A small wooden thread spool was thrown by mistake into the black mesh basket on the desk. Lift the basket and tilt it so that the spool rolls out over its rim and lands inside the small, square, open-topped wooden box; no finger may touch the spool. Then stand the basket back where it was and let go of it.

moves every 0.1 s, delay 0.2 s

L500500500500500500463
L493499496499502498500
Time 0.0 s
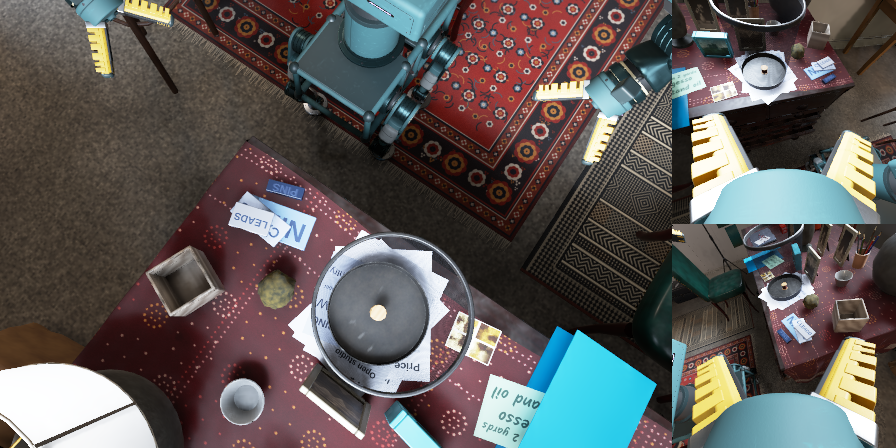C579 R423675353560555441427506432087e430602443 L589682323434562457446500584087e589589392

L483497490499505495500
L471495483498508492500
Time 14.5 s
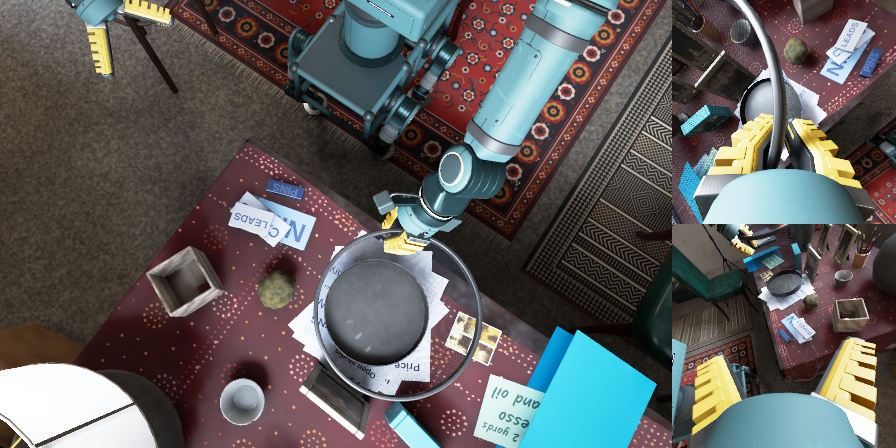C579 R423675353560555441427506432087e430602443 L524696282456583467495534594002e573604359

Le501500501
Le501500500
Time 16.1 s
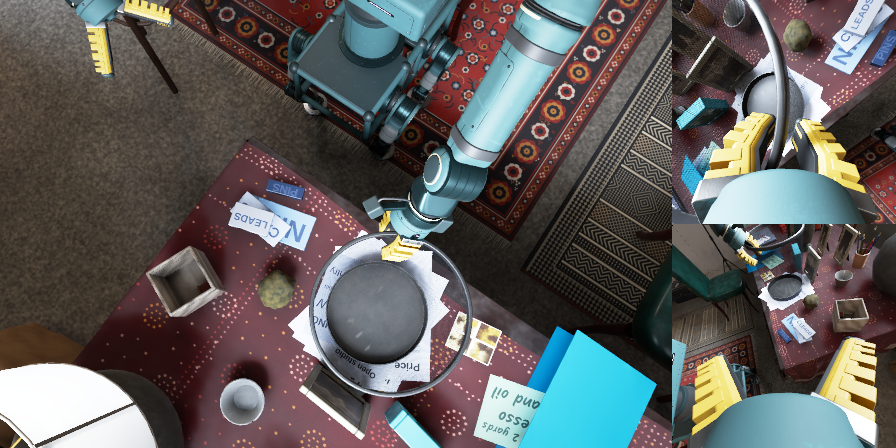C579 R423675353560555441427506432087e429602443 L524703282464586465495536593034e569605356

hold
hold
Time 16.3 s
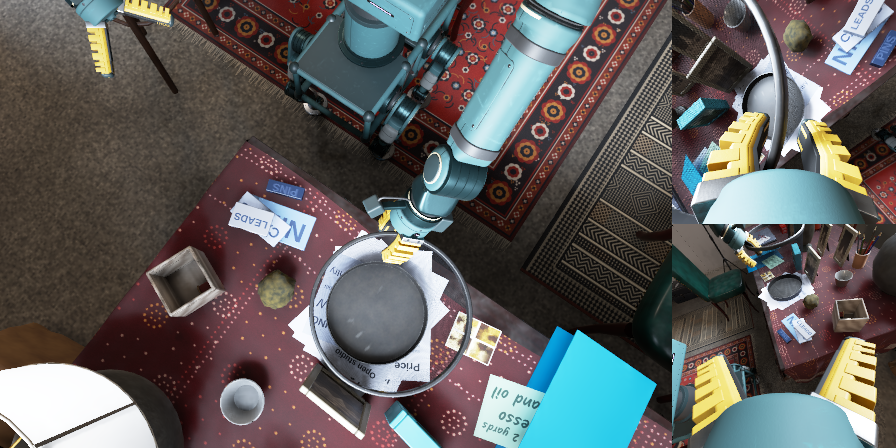C579 R423675353560555441427506432087e429602443 L524704282463586464495536593033e569605356

hold
L500501499
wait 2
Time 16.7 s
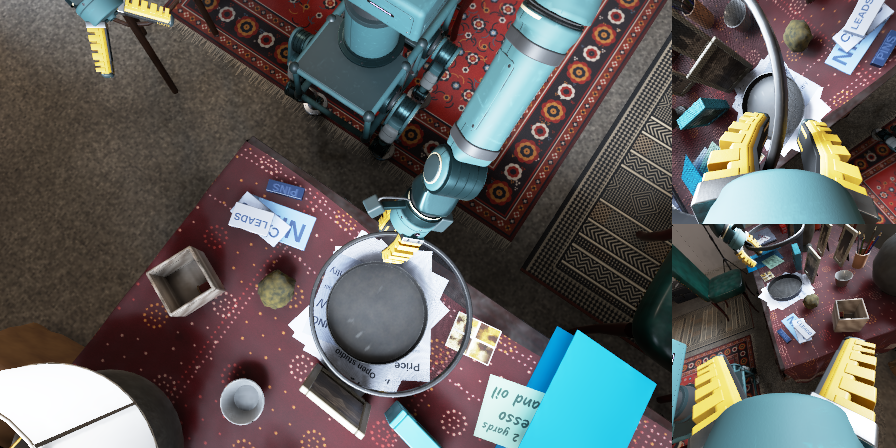C579 R423675353560555441427506432087e429602443 L524704282463586464495536593033e569606356

hold
L500490501500500500517
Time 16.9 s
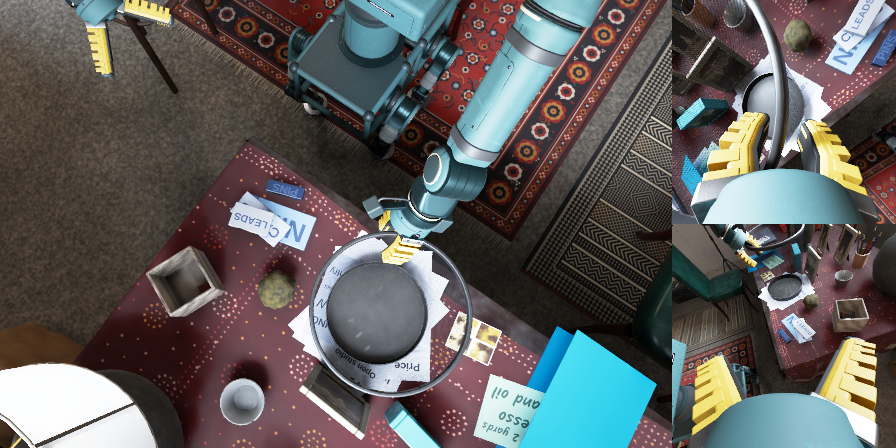C579 R423675353560555441427506432087e429602443 L524704282463586464495536593033e569606356

L501479502
L501468504
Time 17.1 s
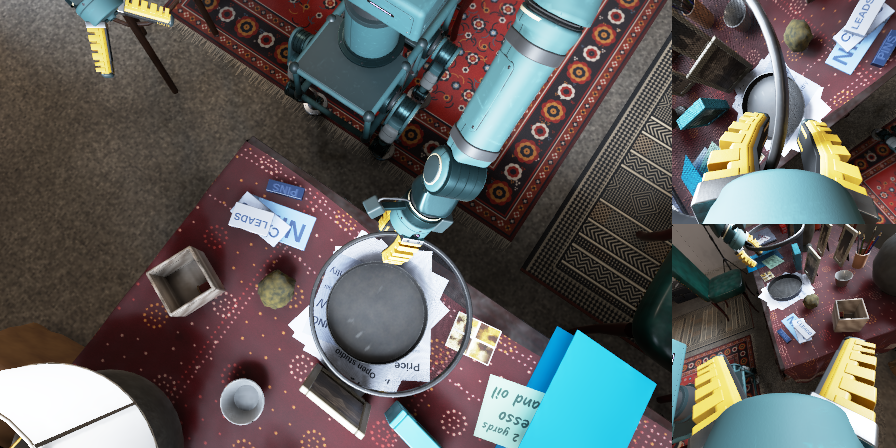C579 R423675353560555441427506432087e429602443 L524702282463586464495536593033e569605357

L502460505501500500540
L504458506501500500540
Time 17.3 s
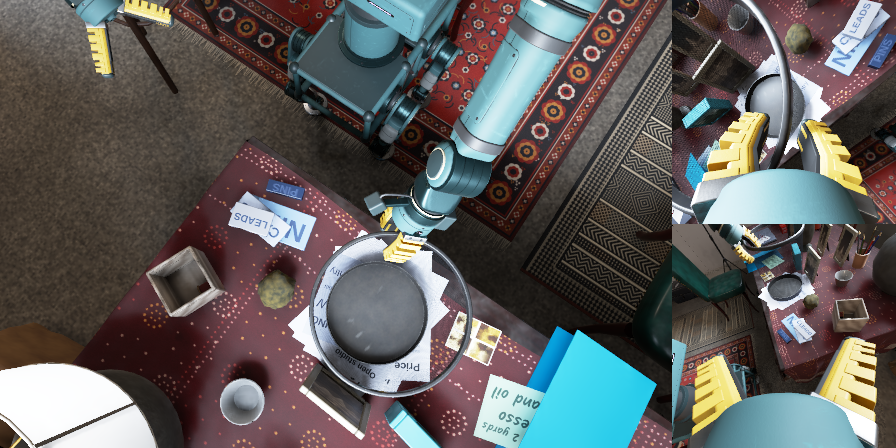C579 R423675353560555441427506432087e429602443 L524695283463586464495537593042e569601361

L505457507500500500521
L507459508
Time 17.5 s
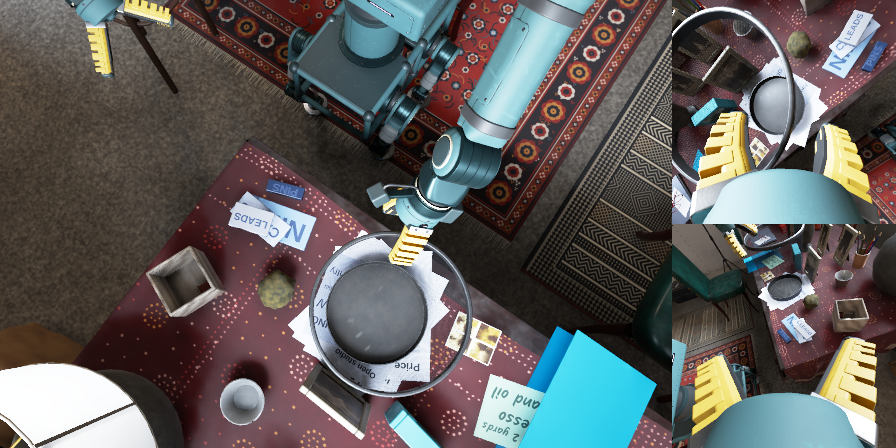C579 R423675353560555441427506432087e429602443 L525686284463586465495536593082e570597366

L507461508
L507470507
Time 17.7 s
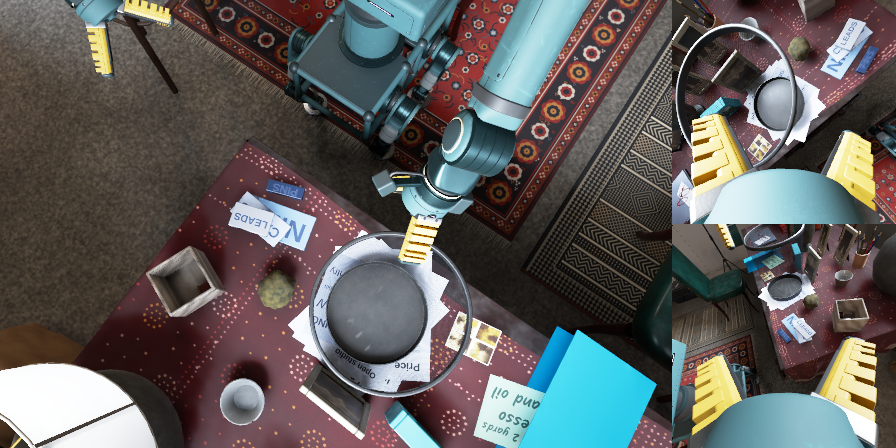C579 R423675353560555441427506432087e429602443 L526677286463586464495536593087e571594372

L506478506
L503490503
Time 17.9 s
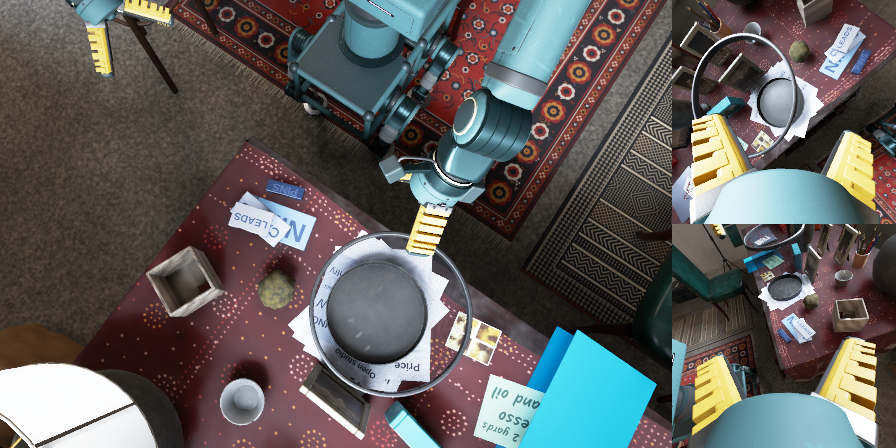C579 R423675353560555441427506432087e429602443 L528670288463586464495536593087e573591376

L501496501
hold
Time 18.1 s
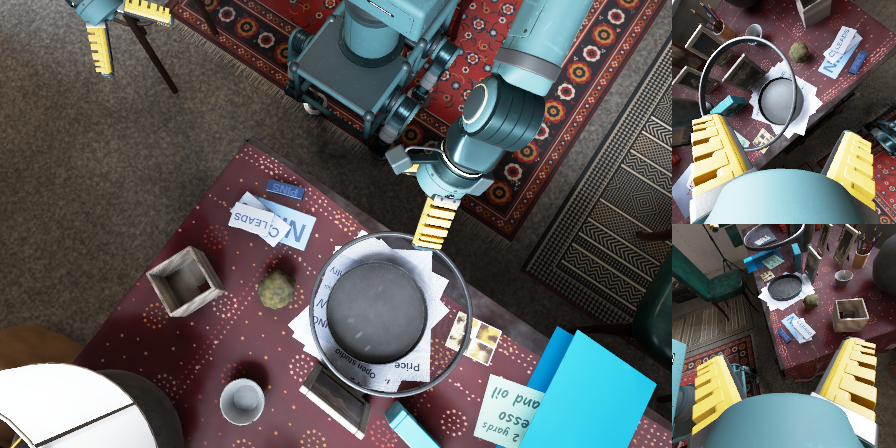C579 R423675353560555441427506432087e429602443 L529667289463586465495536593087e574591378

hold
hold
